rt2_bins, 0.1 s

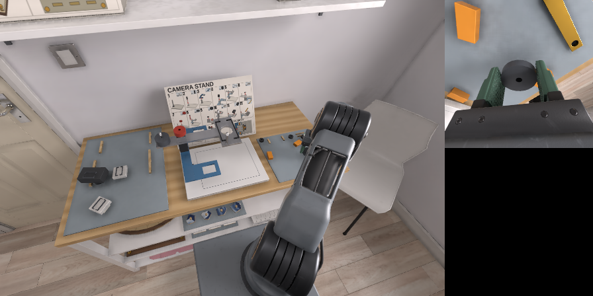R 447 -386 55, 0 1 -100, -64 -77 -1, 49. Base. Head -15 50. Camera 15 146 738, 62 -17 -77, -26 -97 0

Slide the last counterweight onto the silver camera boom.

0 129 142 141 128 128 128 150 128 128 128 128 128
